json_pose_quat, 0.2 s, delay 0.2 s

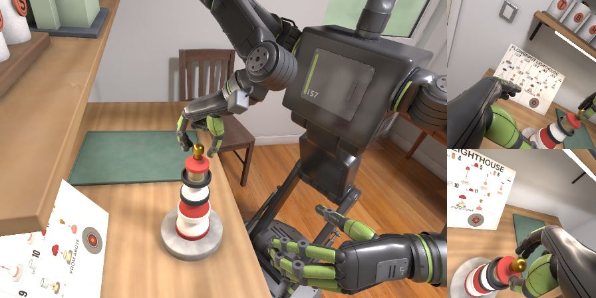R 486 -53 303, 1 -1 -100, 49 -87 2, 37, tips 15 21 124, 23 72 126, 6 72 125, -10 40 66, -22 39 59. L 474 201 307, -1 -93 -37, -100 1 0, 96, tips 15 12 123, 21 -106 124, 4 -106 125, -13 -107 122, -28 -104 102. Base. Camera 756 286 625, -57 -57 -59, -76 64 12
{"right": {"position": [0.486, -0.053, 0.303], "rotation": [0.007, 0.968, 0.251, 0.002], "gripper": 0.037, "thumb": [0.015, 0.021, 0.124], "index": [0.023, 0.072, 0.126], "middle": [0.006, 0.072, 0.125], "ring": [-0.010, 0.040, 0.066], "little": [-0.022, 0.039, 0.059]}, "left": {"position": [0.474, 0.201, 0.307], "rotation": [0.398, 0.584, -0.588, 0.393], "gripper": 0.096, "thumb": [0.015, 0.012, 0.123], "index": [0.021, -0.106, 0.124], "middle": [0.004, -0.106, 0.125], "ring": [-0.013, -0.107, 0.122], "little": [-0.028, -0.104, 0.102]}, "base": [0.000, 0.000, 0.000]}

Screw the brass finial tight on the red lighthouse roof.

{"right": {"position": [0.486, -0.053, 0.302], "rotation": [0.008, 0.782, 0.623, 0.000], "index": [0.024, 0.073, 0.125], "middle": [0.006, 0.073, 0.125], "ring": [-0.010, 0.040, 0.065], "little": [-0.021, 0.039, 0.058]}, "left": {"position": [0.475, 0.200, 0.307], "rotation": [0.398, 0.585, -0.588, 0.392]}}
